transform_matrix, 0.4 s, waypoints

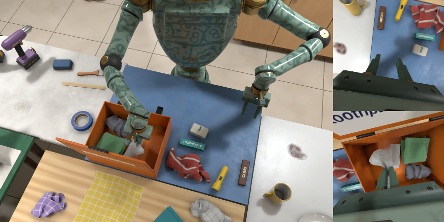R 576 -235 176, 8 -12 -99, -22 -97 10, 8. L 435 257 199, 35 -12 -93, -31 -95 0, 45. Base. Camera 1068 -60 1368, -47 -4 -88, -5 100 -2
right matrix: 0.972 -0.221 0.077 0.576 -0.211 -0.970 -0.122 -0.235 0.101 0.103 -0.990 0.176; gripper: 0.008
left matrix: 0.882 -0.312 0.353 0.435 -0.288 -0.950 -0.120 0.257 0.373 0.004 -0.928 0.199; gripper: 0.045
base: 0.000 0.000 0.000

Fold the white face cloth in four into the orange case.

right matrix: 0.973 -0.219 0.078 0.580 -0.209 -0.970 -0.125 -0.221 0.103 0.105 -0.989 0.158; gripper: 0.005
left matrix: 0.882 -0.312 0.353 0.435 -0.288 -0.950 -0.120 0.258 0.373 0.004 -0.928 0.199
base: 0.001 0.000 0.001
